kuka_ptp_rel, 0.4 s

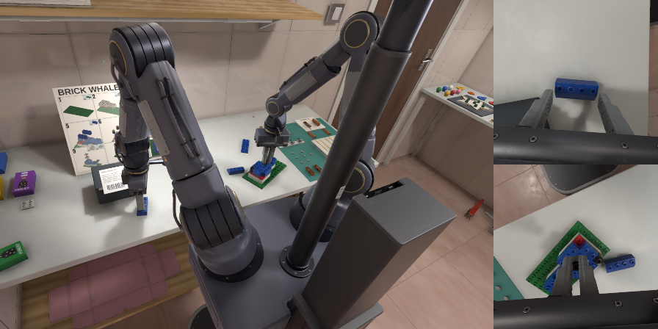R joints -32 29 -23 123 -16 35 43, 362 -149 918, 0 -1 -100, 30 95 -1, 8. L joints -7 36 -28 116 -7 25 65, 392 293 848, 0 0 -100, -96 27 0, 60. Torso joints 538. Base. Camera -280 375 1551, 64 -44 -63, -47 -87 13

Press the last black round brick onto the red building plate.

R: PTP_REL {A1 -1.00, A2 4.02, A3 -0.36, A4 2.13, A5 -0.06, A6 -5.67, A7 3.39}
R: GRIP(0.2)
L: PTP_REL {A1 0.01, A2 -0.03, A3 -0.01, A4 0.06, A5 -0.01, A6 -0.05, A7 -0.02}
